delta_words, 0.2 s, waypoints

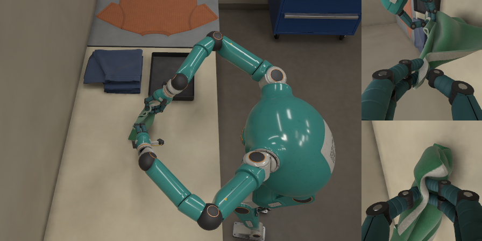R -148 1493 1138, -61 79 -1, 79 61 0, 4, tips 0 -9 145, 12 12 146, -12 12 146. L -177 1387 951, -24 38 89, -7 91 -41, 0, tips 0 8 147, 12 -5 147, -12 -6 148. Base. Camera 1651, 0 81 58, 100 0 0

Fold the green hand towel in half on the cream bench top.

R down 2 away 2 tipaway 0 close 4t500514493i500487494m500490496 L left 1 up 2 near 2 tipaway 0t500484493i500511496m500514494 B500500500
